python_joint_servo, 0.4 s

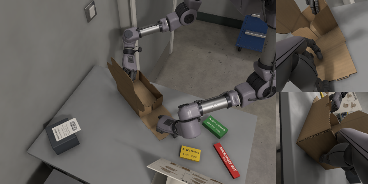R joints 13 -1 70 54 -72 -120, 495 -103 26, 43 24 -87, -18 97 18, 4, tips 14 57 121, 23 73 126, 5 79 124, -12 42 54, -28 40 51. L joints -8 13 90 54 -62 -71, 375 240 1, 6 -9 -99, -54 84 -11, 32, tips 15 -14 109, 24 -77 110, 5 -44 74, -11 -40 66, -27 -38 59. Torso joints 691. Base. Camera 582 775 1012, -10 -62 -78, -97 22 -5
right.servo_j([0.222, -0.016, 1.219, 0.935, -1.249, -2.101])
right.gripper.move(0.004)
right.move_thumb(0.014, 0.057, 0.121)
right.move_index(0.023, 0.073, 0.126)
right.move_middle(0.005, 0.079, 0.124)
right.move_ring(-0.012, 0.042, 0.054)
right.move_little(-0.028, 0.040, 0.051)
left.servo_j([-0.141, 0.220, 1.570, 0.934, -1.081, -1.236])
left.gripper.move(0.032)
left.move_thumb(0.015, -0.014, 0.109)
left.move_index(0.024, -0.077, 0.110)
left.move_middle(0.005, -0.044, 0.074)
left.move_ring(-0.011, -0.040, 0.066)
left.move_little(-0.027, -0.038, 0.059)
torso.move(0.691)
base.move(0.000, 0.000, 0.000)

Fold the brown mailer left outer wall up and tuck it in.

right.servo_j([0.215, -0.022, 1.204, 0.910, -1.230, -2.126])
right.gripper.move(0.001)
right.move_thumb(0.021, 0.085, 0.104)
right.move_index(0.021, 0.047, 0.119)
right.move_middle(0.005, 0.069, 0.122)
right.move_ring(-0.012, 0.043, 0.056)
left.servo_j([-0.176, 0.260, 1.629, 1.091, -1.050, -1.271])
left.gripper.move(0.020)
left.move_thumb(0.015, -0.018, 0.109)
left.move_index(0.024, -0.078, 0.109)
left.move_middle(0.005, -0.043, 0.074)
left.move_little(-0.027, -0.038, 0.060)
torso.move(0.689)
